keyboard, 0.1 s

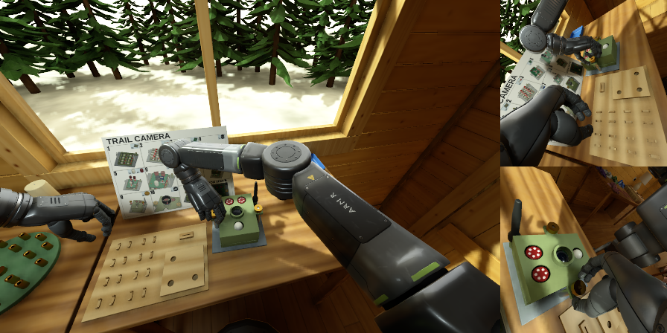R -113 478 325, -1 100 -1, 73 0 -68, 35, tips 15 22 125, 24 72 125, 7 72 125, -10 40 66, -22 39 60. L -360 392 209, 0 100 0, -73 0 -68, 13, tips 15 -33 125, 24 -61 126, 7 -61 126, -10 -41 66, -22 -39 59. Base. Camera 564, 1 65 76, 100 -1 0

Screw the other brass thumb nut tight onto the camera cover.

R> q3 x1 L> x1
